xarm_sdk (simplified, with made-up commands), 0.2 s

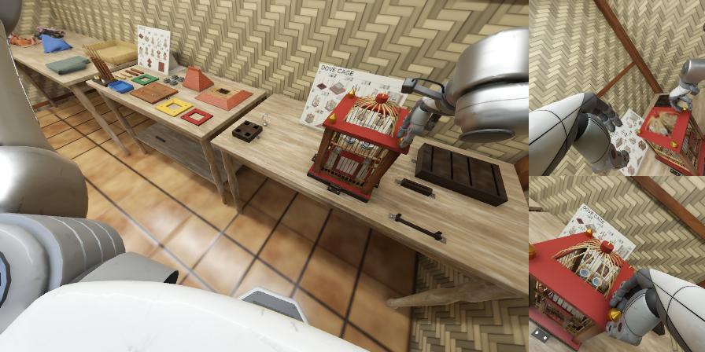R 611 -217 282, 0 -1 -100, 97 -25 0, 26, tips 15 29 134, 26 71 136, 7 72 135, -11 46 61. L 635 150 581, 22 -26 -94, -60 72 -34, 42, tips 14 -22 134, 25 -80 135, 7 -80 135, -11 -80 131. Base. Camera 129 25 583, 61 20 -77, 31 -95 0
right.set_servo_cartesian([610.7, -217.0, 281.5, 179.9, 0.6, 75.6])
right.set_gripper_position(211)
right.move_thumb(15.1, 29.2, 133.8)
right.move_index(26.0, 70.5, 135.8)
right.move_middle(7.0, 71.7, 135.0)
right.move_ring(-10.7, 46.3, 60.7)
left.set_servo_cartesian([634.5, 150.0, 580.8, -160.0, 0.0, -140.0])
left.set_gripper_position(343)
left.move_thumb(13.9, -21.9, 133.8)
left.move_index(25.3, -80.2, 135.3)
left.move_middle(6.5, -79.7, 135.4)
left.move_ring(-11.0, -80.2, 131.3)
base.move(0.0, 0.0, 0.0)

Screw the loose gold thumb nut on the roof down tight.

right.set_servo_cartesian([610.3, -219.1, 283.6, 180.1, 0.1, 99.8])
right.set_gripper_position(258)
right.move_thumb(14.6, 27.1, 134.4)
right.move_index(25.7, 73.9, 135.5)
right.move_middle(7.1, 74.6, 134.7)
right.move_ring(-10.7, 43.2, 68.0)
left.set_servo_cartesian([633.9, 148.8, 581.3, -160.1, 0.1, -140.0])
left.set_gripper_position(344)
left.move_thumb(13.4, -21.8, 133.8)
left.move_ring(-11.1, -80.8, 131.3)
base.move(0.0, -0.1, 0.0)
